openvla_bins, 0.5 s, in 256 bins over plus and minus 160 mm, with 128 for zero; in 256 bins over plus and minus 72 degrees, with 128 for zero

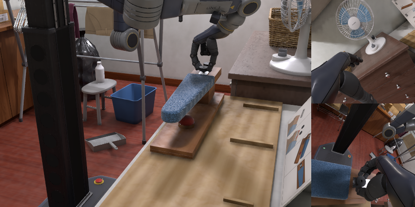R 150 -116 1116, 0 92 38, -74 -25 62, 23, tips 15 27 124, 24 64 125, 7 65 125, -10 40 65, -21 39 59. L 154 -360 1451, 33 91 26, -88 19 44, 96, tips 15 12 123, 21 -106 124, 4 -106 125, -13 -107 122, -28 -104 102. Base. Camera 477, -1 -92 -39

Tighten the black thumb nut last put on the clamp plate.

128 129 128 129 223 167 20 128 130 128 128 127 128 128 127 128 128 128 125 129 129 126 128 128 127 128 128 128 255 128 128 128 128 128 128 128 128 128 128 128 128 128 128 128 128 128 128
